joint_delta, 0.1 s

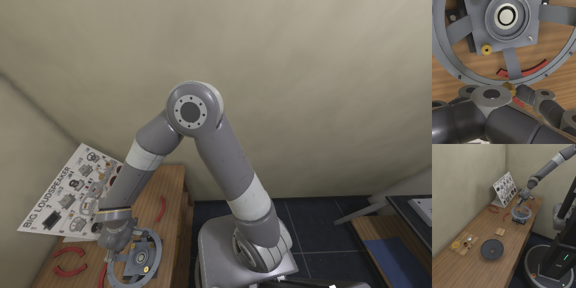R joints -24 36 53 124 -42 22 -67, 173 502 153, -16 35 -92, -93 27 26, 12, tips 0 -12 164, 30 -53 60, 0 24 177, -30 -55 58. Torso joints 818. Base. Camera 16 141 864, 64 -13 -75, -20 -98 0

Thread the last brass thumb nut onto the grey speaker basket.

R619577600538465483333488t500502499i500500499m500497499r500500499 B500500500
